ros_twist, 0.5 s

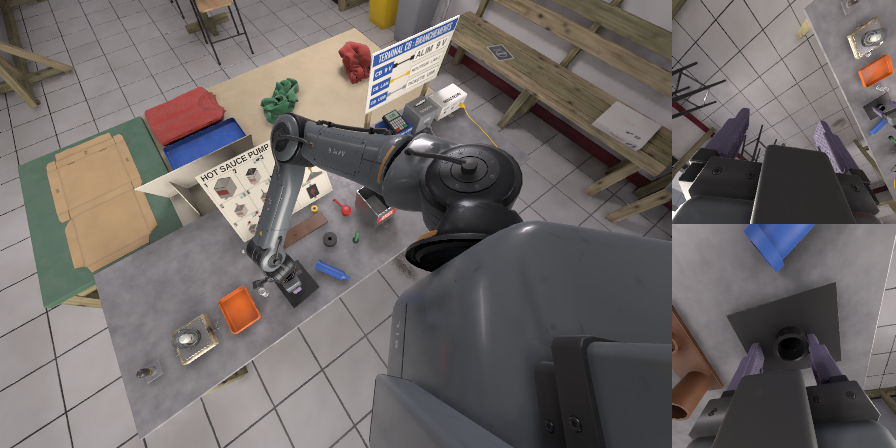R 356 -194 846, 0 0 -100, -72 70 0, 63. L 423 358 1284, 0 0 -100, 0 -100 0, 94. Base. Head -79 66. Camera 171 -59 1716, 8 -40 -91, -98 -19 0

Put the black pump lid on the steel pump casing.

right_twist: {linear: {x: -0.014, y: 0.003, z: -0.001}, angular: {x: 0.00, y: 0.00, z: 0.00}}
right_gripper: {position: 0.047}
left_twist: {linear: {x: 0.000, y: 0.000, z: 0.000}, angular: {x: 0.00, y: 0.00, z: 0.00}}
left_gripper: {position: 0.094}
cmd_vel: {linear: {x: 0.000, y: 0.000}, angular: {z: 0.000}}
head: {pan: 0.00, tilt: 0.00}
